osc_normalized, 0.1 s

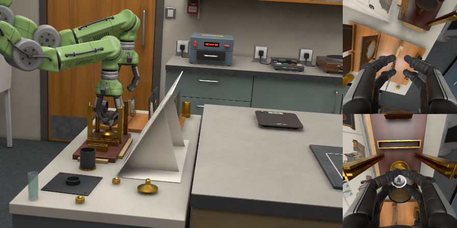R 463 177 88, 0 0 -100, -100 0 0, 0, tips 21 -5 144, 18 9 145, -18 11 146, -18 -14 146. L 485 373 171, 0 0 -100, -95 -30 0, 17, tips 18 16 147, 18 -16 147, -18 -16 147, -18 15 146. Base. Camera 818 -1436 543, -8 97 -25, 99 9 6

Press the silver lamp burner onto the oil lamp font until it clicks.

[-0.009, -0.001, -0.018, -0.003, -0.017, 0.002, 1.00, 0.000, 0.000, 0.000, 0.000, 0.000, 0.000, 0.000, 0.000, 0.000, 0.000, 0.000, 0.000, 0.000, 0.000, 0.000, 0.000, 0.000, 0.000, 0.73, 0.000, 0.000, 0.000, 0.000, 0.000, 0.000, 0.000, 0.000, 0.000, 0.000, 0.000, 0.000, 0.000, 0.000, 0.000]
